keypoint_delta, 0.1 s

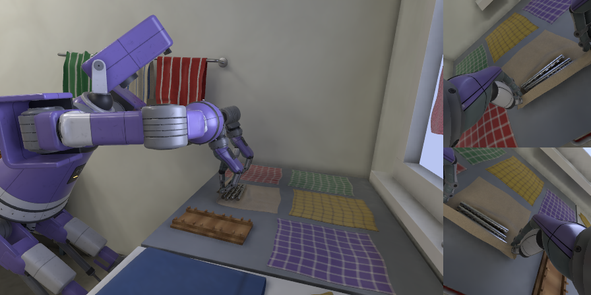R 29 324 883, -25 97 7, 93 26 -26, 0, tips 15 42 124, 22 53 126, 2 47 125, -12 47 121. L 79 324 1072, -25 97 8, -92 -26 31, 0, tips 17 -46 123, 22 -60 125, 4 -49 126, -12 -50 122. Base. Camera 1157, 1 21 98, 100 -6 0

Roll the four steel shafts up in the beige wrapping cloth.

R514503496487496504494500501t502529486i498481491m503492495r500500500 L514503496487496503494500501t501475487i498515494m500509495r500500500 B500500500
